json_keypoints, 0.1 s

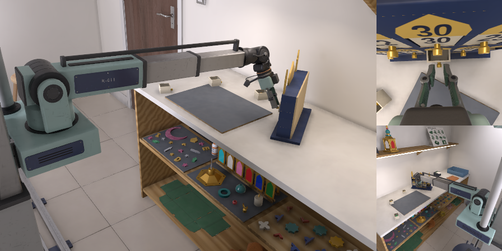R 962 -130 87, 21 -36 -91, -87 -49 0, 20. Base. Camera -218 -1088 801, 52 70 -49, 81 -59 1
{"arm": {"points": [937.0, -86.1, 195.8, 979.3, -119.8, 86.9, 945.0, -139.4, 86.8]}, "base": [0.0, 0.0, 0.000]}

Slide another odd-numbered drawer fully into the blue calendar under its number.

{"arm": {"points": [938.3, -88.9, 195.8, 980.5, -122.5, 86.8, 946.2, -142.1, 86.7]}, "base": [0.0, 0.2, 0.000]}
